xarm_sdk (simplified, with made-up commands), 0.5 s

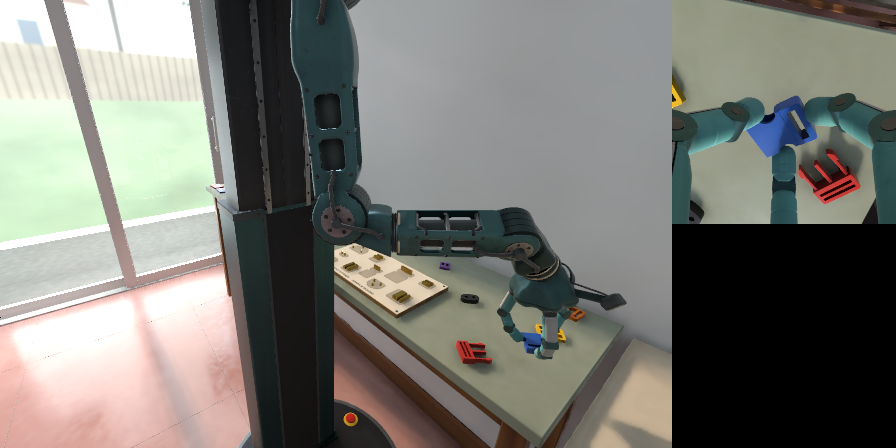R 331 286 62, 9 10 -99, -32 -94 -13, 35, tips 0 -25 152, 22 13 152, -24 14 152. Base. Camera 477 -273 463, -76 54 -36, 58 81 0
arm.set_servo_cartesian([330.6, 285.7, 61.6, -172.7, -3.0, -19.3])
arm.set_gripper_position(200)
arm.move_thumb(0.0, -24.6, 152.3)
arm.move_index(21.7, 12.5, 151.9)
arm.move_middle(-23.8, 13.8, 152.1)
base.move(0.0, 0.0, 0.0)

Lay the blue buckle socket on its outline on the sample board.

arm.set_servo_cartesian([241.2, 330.1, 96.7, -158.2, -14.7, 7.9])
arm.set_gripper_position(112)
arm.move_thumb(0.0, -15.6, 149.3)
arm.move_index(14.2, 8.0, 148.9)
arm.move_middle(-13.8, 5.7, 148.1)
base.move(0.1, 0.0, 0.0)
